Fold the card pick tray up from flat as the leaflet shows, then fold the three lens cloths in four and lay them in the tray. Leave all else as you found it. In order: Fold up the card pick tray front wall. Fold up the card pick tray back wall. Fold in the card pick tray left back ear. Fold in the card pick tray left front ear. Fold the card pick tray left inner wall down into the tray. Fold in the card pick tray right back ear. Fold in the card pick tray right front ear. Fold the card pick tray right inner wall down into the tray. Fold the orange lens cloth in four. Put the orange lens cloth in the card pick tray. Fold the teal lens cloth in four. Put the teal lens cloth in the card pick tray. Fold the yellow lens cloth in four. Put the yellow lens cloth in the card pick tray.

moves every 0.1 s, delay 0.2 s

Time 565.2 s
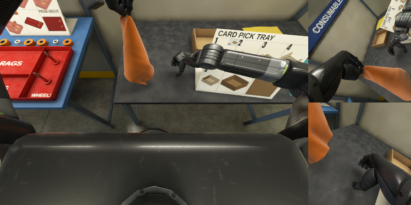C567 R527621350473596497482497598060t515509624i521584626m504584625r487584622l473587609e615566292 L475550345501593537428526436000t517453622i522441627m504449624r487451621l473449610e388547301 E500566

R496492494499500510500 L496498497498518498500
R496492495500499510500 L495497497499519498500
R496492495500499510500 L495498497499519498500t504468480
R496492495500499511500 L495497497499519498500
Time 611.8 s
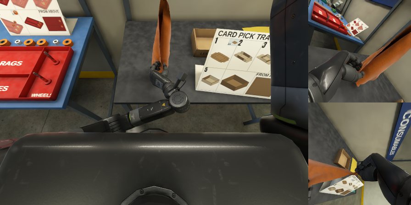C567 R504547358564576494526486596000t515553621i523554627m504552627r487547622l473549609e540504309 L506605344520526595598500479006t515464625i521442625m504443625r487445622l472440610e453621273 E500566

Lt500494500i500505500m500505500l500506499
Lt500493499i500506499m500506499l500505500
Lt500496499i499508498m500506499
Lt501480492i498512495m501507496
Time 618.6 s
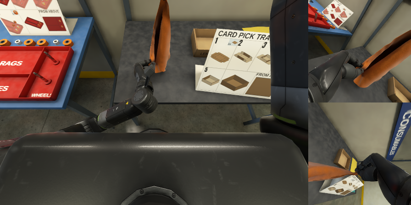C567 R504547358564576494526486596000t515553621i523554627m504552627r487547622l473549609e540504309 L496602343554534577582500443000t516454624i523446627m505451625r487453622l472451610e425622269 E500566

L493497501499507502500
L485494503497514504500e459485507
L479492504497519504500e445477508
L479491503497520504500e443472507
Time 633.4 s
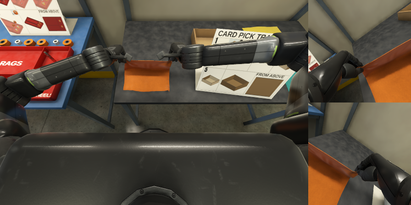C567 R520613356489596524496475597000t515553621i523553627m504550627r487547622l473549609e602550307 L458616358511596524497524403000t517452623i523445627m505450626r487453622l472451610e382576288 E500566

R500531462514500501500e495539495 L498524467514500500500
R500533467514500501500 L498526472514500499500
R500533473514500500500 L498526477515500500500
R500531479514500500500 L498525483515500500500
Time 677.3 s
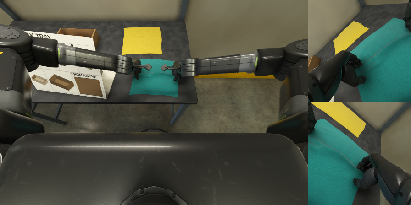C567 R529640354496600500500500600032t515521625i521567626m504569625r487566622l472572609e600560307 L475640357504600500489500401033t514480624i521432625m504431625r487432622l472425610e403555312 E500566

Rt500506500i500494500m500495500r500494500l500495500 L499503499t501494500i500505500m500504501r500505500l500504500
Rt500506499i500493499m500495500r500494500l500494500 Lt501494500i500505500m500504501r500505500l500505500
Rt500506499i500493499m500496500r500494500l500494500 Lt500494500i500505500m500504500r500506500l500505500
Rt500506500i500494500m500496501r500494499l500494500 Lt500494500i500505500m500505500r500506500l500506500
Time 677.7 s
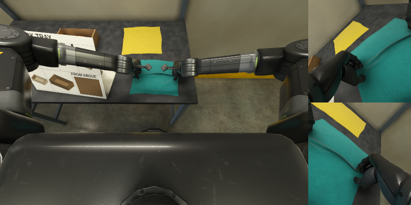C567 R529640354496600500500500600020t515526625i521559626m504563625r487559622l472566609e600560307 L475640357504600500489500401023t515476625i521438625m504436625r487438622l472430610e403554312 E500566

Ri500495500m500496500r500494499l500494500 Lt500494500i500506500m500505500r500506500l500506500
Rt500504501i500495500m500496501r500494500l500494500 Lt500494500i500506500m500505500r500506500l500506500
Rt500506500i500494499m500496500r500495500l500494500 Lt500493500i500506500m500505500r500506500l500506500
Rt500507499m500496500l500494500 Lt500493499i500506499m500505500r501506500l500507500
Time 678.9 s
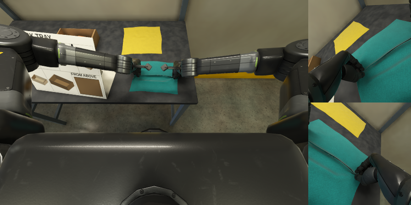C567 R529640354496600500500500600000t515535625i522549625m504550625r487547621l472549610e600560307 L475639357504600500489501401000t515465625i521451625m504451625r488453622l472451609e403555312 E500566

R501503499 L498504499i501524488
hold
Lt507455474i497525487m500512493
Lm500513493
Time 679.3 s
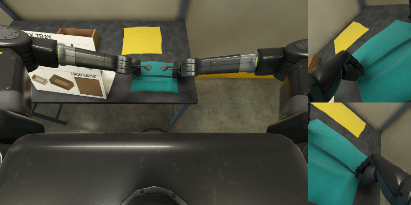C567 R529640354496600500500500600000t514538624i521551626m506551625r487547621l472549610e600560307 L475639357504600501489501401000t514462625i521450625m505450626r488453622l472451609e403555312 E500566

hold
R501504499
Lt507454474
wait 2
R501494499 L499494499m501513493
R501484499 L499484499
R501471501 L500471500
R501463501e506478498 L501463500t507456474m503512494e495476499
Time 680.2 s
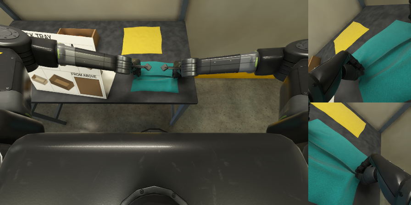C567 R529639354496600500500500600000t514538624i521551626m506551625r487547621l472549610e601560307 L474639357504600500489501401000t515461625i522450625m504450625r488453622l472451609e402554311 E500566

R502458501503499501500e509477496 L501459498503499499500i496526486e494476496
R503458502506498501500e511479494 L501459498506498499500e494479495
R503458503508498501500e512482492 L501459499507498498500m501514492e491482494
R503458504508498501500e511483491 L502458500508498498500e492483496
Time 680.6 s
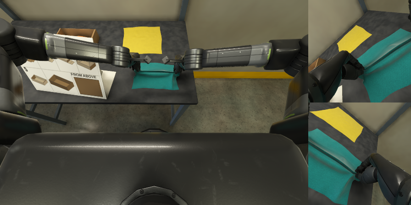C567 R529627354495600501500499600000t514538624i521551626m506551625r487547621l472549610e603553305 L475627357505600501490502401000t515458625i522450626m504450626r488453622l472451609e400547310 E500566

R503458504508497502500e512484490 L502458500508498498500e494484494
R499502499499500500500e499501501 L499500499500500500500
hold
hold
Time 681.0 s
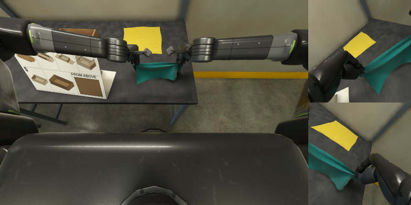C567 R530611356493599511497488599000t514539624i521551626m506551625r487547621l472549610e608546302 L475616357506599508492508401000t514456624i522449626m503449627r488453622l472451609e398542309 E500566

Lt508460475
hold
hold
hold
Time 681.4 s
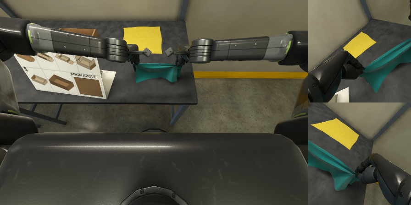C567 R530616356494599508498492600000t514539624i521551626m506551625r487547621l472549610e606548303 L475616357507599508492509401000t513456624i522450626m502448627r488453622l472451609e398542308 E500566

hold
R500500499
hold
hold
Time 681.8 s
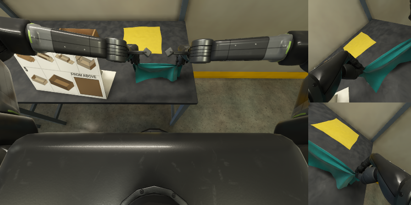C567 R530616356494599508498492600000t514539624i521551626m506551625r487547621l472549610e606548303 L475616357507599508492509401000t513456624i522450626m502448627r488453622l472451609e398542309 E500566

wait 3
L500499499
R500497500501500500500 L500497500
R500495501 L500495501
R500493502 L500493502501500500500
R500493503501499500500 L500494501
R500493503 L500494501501499500500
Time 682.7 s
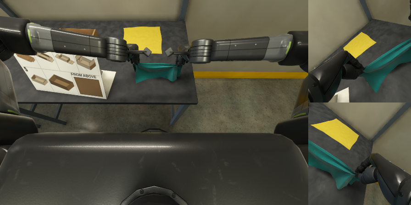C567 R530615356494599509498491600000t514539624i521551626m506551625r487547621l472549610e606548303 L475615358506599508491509401000t513456624i522450626m502448627r488453622l472451609e398542309 E500566

R500494502502499500500 L500494502
R500493502 L500493502501499499500
R500493502 L500493502
R500493503501500501500 L500493501501500500500
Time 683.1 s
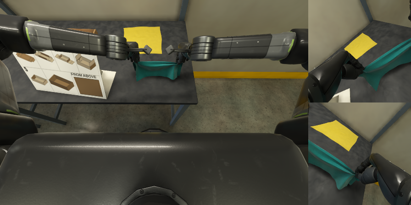C567 R530613357494599510497490599000t514539624i521551626m506551625r487547621l472549610e607547303 L475613359507599509492510401000t513456624i522450626m502448627r488453622l472451609e398541309 E500566

R500494503 L500493502501500500500
R500493502501499500500 L500493502
R500493502501499500500 L500493502501500500500
R499493502 L500493502502500500500
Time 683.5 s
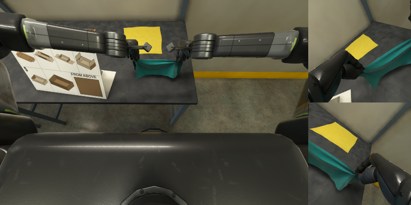C567 R530611359493599511497489599000t514539624i521551626m506551625r487547621l472549610e607546303 L476611360507599510493511401000t513456624i522450626m502448627r488453622l472451609e398540308 E500566

R500494502501500500500 L500493502
R500494502 L500494502
R500494502502499500500 L500494502501499499500
R500493502 L500494501
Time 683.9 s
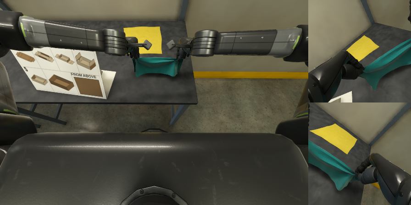C567 R530609360493599512496487599000t514539624i521551626m506551625r487547621l472549610e607545302 L476609361507599512493513401000t513456624i522450626m502448627r488453622l472451609e398539308 E500566

R500494502 L500494501
hold
hold
hold
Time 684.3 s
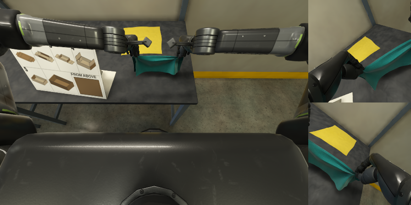C567 R530607361493599514495486599000t514539624i521551626m506551625r487547621l472549610e607545302 L476607362508599513494514401000t513456624i522450626m502448627r488453622l472451609e398539308 E500566

hold
hold
hold
hold
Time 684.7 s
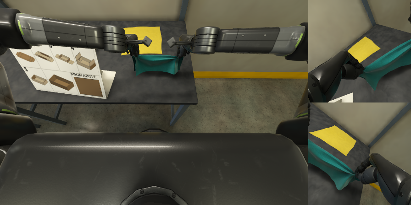C567 R530607361493599514495486599000t514539624i521551626m506551625r487547621l472549610e607545302 L476606362508599513494514401000t513456624i522450626m502448627r488453622l472451609e398539308 E500566

R500496507501500500500 L500498507501500500500
R500495516e495497504 L500496515502500500500e505497502
R500493521501500501500e494495505 L500495520e507497503
R500494521501500501500e495496504 L500495521502500500500e506497503
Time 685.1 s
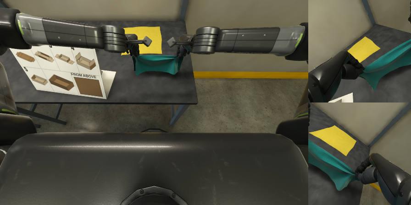C567 R530606362493599514495486599000t514539624i521551626m506551625r487547621l472549610e607545302 L476606363508599513493514401000t513456624i522450626m502448627r488453622l472451609e398539308 E500566

R500497519502500501500e495500504 L500498519502500500500e506501504
R500498518503500500500 L500497518503500500500
R500503516503500500500 L500502515503500500500
R500502514503500500500 L499502514503500500500
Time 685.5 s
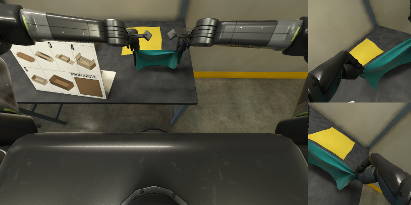C567 R530605371492598516496484599000t514539624i521551626m506551625r487547621l472549610e605544304 L476605371508598516493516402000t513456624i522450626m502448627r488453622l472451609e400538309 E500566

R500505507504500500500 L499505507503500499500
R500508498504500500500 L500508499504500499500
R500510492504500500500 L500510493505500500500
R500510491504500500500 L500511490505500500500
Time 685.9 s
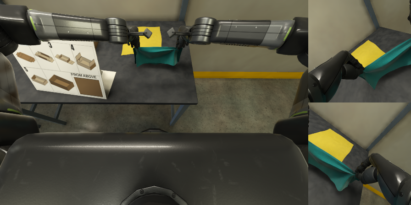C567 R530606376492598519496480598000t514539624i521551626m506551625r487547621l472549610e603545305 L476607377508598519493519402000t513456624i522450626m502448627r488453622l472451609e402540310 E500566

R499512487504500500500 L499512487504500500500
R499514483504500500500 L499513483504500499500e496509498
R499514479504500501500e506511495 L500514480504500499500e495511497
R500514479504500501500 L500514478504500500500e497513498
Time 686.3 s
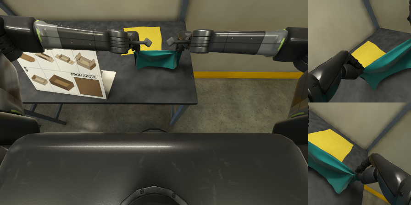C567 R530611373492597524496475597000t514539624i521551626m506551625r487547621l472549610e604549304 L476611374508597525493525403000t513456624i522450626m502448627r488453622l472451609e400545310 E500566

R500514478505500500500 L500515477504500500500
R500515476505500500500 L499515477505500500500
R500515476505500500500 L499515476505500499500
R500515476505500500500 L499514475505500499500
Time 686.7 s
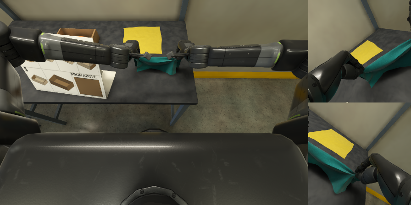C567 R530616366491595530496470595000t514539624i521551626m506551625r487547621l472549610e607554302 L476617366509595530493530405000t513456624i522450626m502448627r488453622l472451609e399549309 E500566

R500515475505500500500 L500514475505500500500e498516497
R499514474505500500500 L500514475505500500500e500515498
R499513475505500500500 L500514475505500500500e501516498
R499514475505500500500 L499514474505500499500e500519496
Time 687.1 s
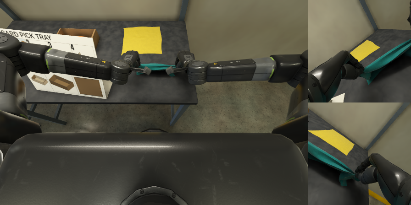C567 R530622357491593536496463593000t514539624i521551626m506551625r487547621l472549610e609561300 L476622358509593536493537407000t513456624i522450626m502448627r488453622l472451609e397556307 E500566

R500513475505500500500 L499514475505500499500
R500513475505500500500e500514495 L499513476505500500500
R500512476504500500500 L500512476504500500500
R499512476504500501500 L500512477504500500500
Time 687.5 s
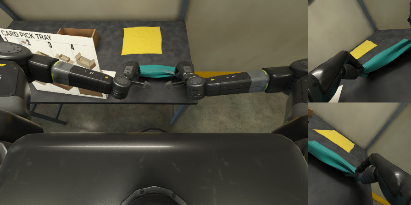C567 R530627348491590542496457590000t514539624i521551626m506551625r487547621l472549610e609567297 L476628349510590542494543410000t513456624i522450626m502448627r488453622l472451609e397563306 E500566

R499511478504500500500 L500511478504500500500
R500511480504500500500 L500510479504500500500e504515498
R500509481504500500500 L500509481504500499500e505514498
R500509482504500500500 L499509482504500499500
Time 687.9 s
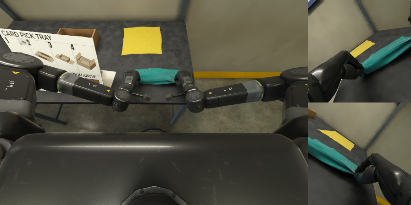C567 R530632339491588547496452588000t514539624i521551626m506551625r487547621l472549610e609573295 L476633340510588547493548412000t513456624i522450626m502448627r488453622l472451609e397570305 E500566

R499507484 L499507485
R499506487502500500500 L500505487502500500500e500514493
R499504489 L500504489e498515491
R500504490501500500500 L499504489501499500500e497515490
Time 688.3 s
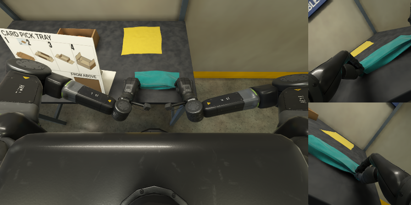C567 R530636333491585552496448585000t514539624i521551626m506551625r487547621l472549610e608578293 L475636333511585551494552415000t513456624i522450625m502448627r488453622l472451609e399575303 E500566

R500502493 L499503493
L500501497501500500500
L500500500
hold
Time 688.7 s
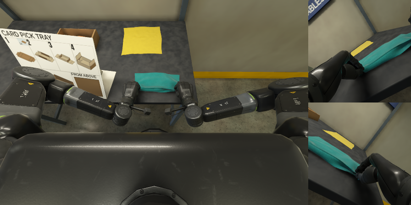C567 R530637329491585553496447585000t514539624i521551626m506551625r487547621l472549610e608581292 L475638330510585552494553415000t513456624i522450625m502448627r488453622l472451609e398580301 E500566

hold
hold
hold
R500500501 L500500501
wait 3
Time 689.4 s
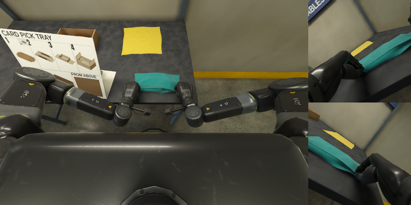C567 R530638329491585553496447585000t514539624i521551626m506551625r487547621l472549610e608581292 L475638330510584553494553416000t513456624i522450625m502448627r488453622l472451609e398580301 E500566

R500498499t506539478 L500498499t508461476i496525487
R500497498500499500500t505532484i498481491m498491495r500502500l500502500 L499497498499500499500t506469484i497519491m502512493r499499500l500499500
R500496498t502511495i499497497m498502498r500508500l499508500 L499496498t504491495i499501498m502502496r499492500l500493500
R500496498t501501500i500503499m498503500l501505499 L499495499t502500500i499499500m502501498r500495500l500496500
R500496498t501493501i501512501m500509501r500511500l500513500 L500496498t503508500i499493499m502496498r500492500l500492500
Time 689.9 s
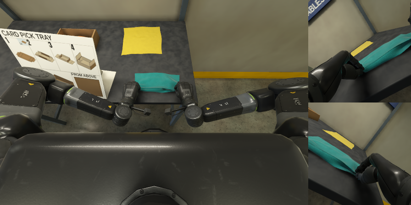C567 R530637329490585553496447585000t514539624i521551626m506551625r487547621l472549610e608581292 L476638330511585552494553415000t513456624i522451625m502448627r488453622l472451609e398580300 E500566

R500496498t501484501i500515499m500515500r501512500l500513500e499498502 L500496498t503515501i499486500m502491498r500489500l500492500
R499497498t501484501i500515499m500515500e499498503 L500498497t503521500i499478499m502484498r500484500l500488500
R499498498t500491500i500507499m500508500r500509500l500508500 Lt501514500i500486499m501487500r500488500
Ri500501500l500505500 Lt500506500i500496500m500494501r500493500l500491500
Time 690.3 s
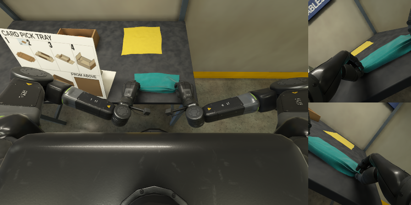C567 R530636329490585552496447585013t515534624i521562626m504561625r487560621l472562609e609580292 L475636329511585552494553415005t515463624i521443625m503443625r487444622l472443609e397580300 E500566

Lt499499500l500494500
hold
hold
R499498494498501500500t500501500 L501498494499499501500i500501500
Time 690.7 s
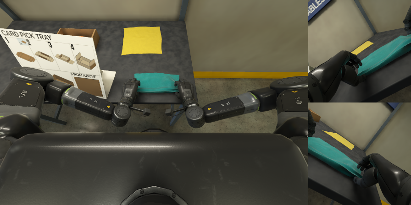C567 R530636328490585552496447585029t515525624i521569625m504569625r487568621l472571609e609580292 L475636329511585552494553415030t515476624i521430625m504431625r487431622l472431609e397580300 E500566

R498497490496501500500t500502500i500499500m500499500r500499500l500499500 L502496489496499501500r500502500l500501500
R498492489492500499500t500505499r500495500l500495500 L502491488492500501500t501495499i500503499m500502499r500506500l500505500
R499487492489500499500t500502500m500498500r500498500l500498500 L501487492489500501500t500498500i500502500m500502500r500502500l500501500e496486504
R500483497485500499500t500505499i500498500r500496500l500495500 L500484498486500501500t500495499i500503499r500504500l500504500e495479506
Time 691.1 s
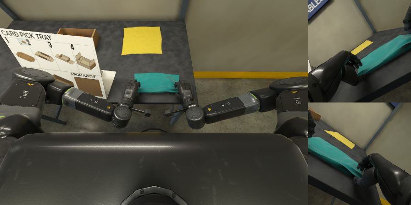C567 R529635326491586549496450587027t515526624i521568625m504568625r487568621l472570609e608580292 L476635326510587549495550413028t515475624i521432625m504431625r487432622l472430609e398580300 E500566

R500484502483500499500t501512497i500494499m500497499 L500484502483500501500t501486496i500507498m500504499r500498500l501498500e494476506
R500487506482500499500t500501500i500499500m500499500r500502500l500501500 L500487506482500501500t500498500i500501500m500501500e493475506
R500490507482500499500t500495501r500503500 L500490507482500501500t501493498i500504499m500503499
R500494507482500499500 L500495507482500501500t499509503i500496502m500498501
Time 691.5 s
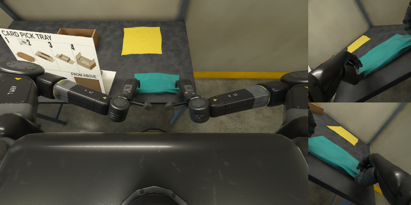C567 R529630324492595532496468595015t515535622i521564625m504566625r487564621l472565609e610574293 L476630325509595531494532405013t516465622i521438624m504435625r487435622l472432609e396574302 E500566

R500498507482500500500t500496501e499478507 L499498507482500501500
R499500504488500500500e499486505 L500499504488500501500
Re499493503
hold
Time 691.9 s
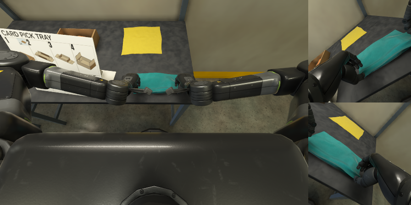C567 R529629326493599509496491599023t515527624i521566625m504566625r487567621l472568609e611565296 L476629327507599509494509401022t515471624i521435626m504434625r487433622l473431609e394566303 E500566

hold
L500499499
hold
hold
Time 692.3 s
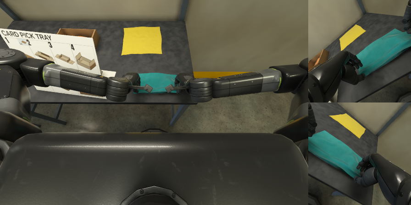C567 R529629326493600507495493600023t515527624i521566625m504566625r487567621l472568609e611564297 L476629327507600507494507400024t515472625i521434626m504434625r487433622l473431609e394564304 E500566

R500501501498500500500 L499502501498500500500
R500503502496500499500 L499504502496500500500
R500505504495500499500 L498504503495500500500
R500505504496500499500 L499504503495500501500
R500505504496500500500 L499505503496500501500
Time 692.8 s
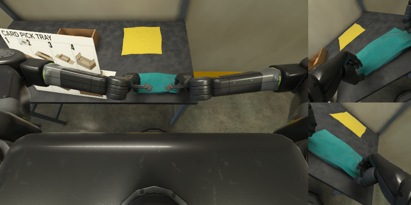C567 R529630327493600503495496600023t515527624i521566625m504566625r487567621l472568609e611563297 L476630327507600503494504400024t515472625i521434626m504434625r487433622l473431609e394564304 E500566

R499504503495500500500 L499505503496500501500
R499504502495500500500 L499505501495500500500
R499504500495500499500 L499505500495500500500
R500506499496500499500 L499505499495500500500
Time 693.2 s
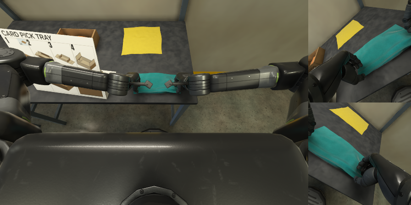C567 R529632328494600497495503600023t515527624i521566625m504566625r487567621l472568609e610563298 L475632328506600497494498400024t515472625i521434626m504434625r487433622l473431609e394564304 E500566

R500506499496500500500 L500505498496500500500
R500506498496500500500 L500505498496500500500
R500504497497500500500 L500505497497500500500
R500504495498500500500 L500504496
